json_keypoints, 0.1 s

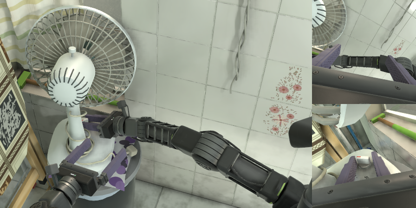R 845 71 474, 82 46 -34, 42 -89 -20, 38. L 486 192 788, 41 -91 -7, -88 -41 25, 110. Camera -283 593 1928, 54 -40 -74, -58 -81 2
{"right": {"points": [746.6, 15.3, 515.7, 832.5, 96.6, 480.2, 856.7, 45.3, 468.6]}, "left": {"points": [437.3, 301.0, 796.8, 429.4, 165.0, 804.8, 543.2, 218.5, 772.1]}}

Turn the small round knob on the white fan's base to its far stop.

{"right": {"points": [755.9, -1.4, 510.1, 831.8, 88.3, 477.3, 856.6, 53.3, 468.1]}, "left": {"points": [437.2, 301.0, 796.7, 429.3, 165.0, 804.6, 543.2, 218.6, 772.0]}}
